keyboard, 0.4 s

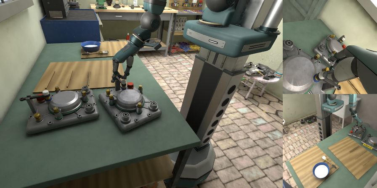R -57 319 554, 0 100 0, -92 0 -40, 15, tips 16 44 124, 23 96 127, 7 51 125. Base. Camera 1251, 3 59 81, 100 -6 0

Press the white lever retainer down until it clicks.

> x1 thumb 1 -1 0 middle 0 1 1
